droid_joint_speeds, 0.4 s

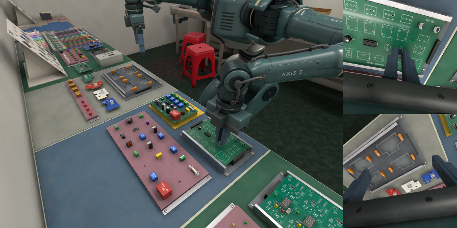R joints 98 14 -83 80 -84 100 -113, 485 -22 205, 0 0 -100, 0 100 0, 110. L joints 81 94 -92 115 85 -79 42, 336 452 47, 2 1 -100, -34 94 1, 9. Torso joints 337. Base. Camera 572 768 454, -20 -75 -63, -96 29 -4

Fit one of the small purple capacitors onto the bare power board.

[0.00, 0.00, 0.00, 0.00, 0.00, 0.00, 0.00, 0.00, -0.03, 0.00, -0.02, 0.00, -0.02, 0.04, 0.01, 0.96, 0.000, 0.000, 0.000, 0.000]
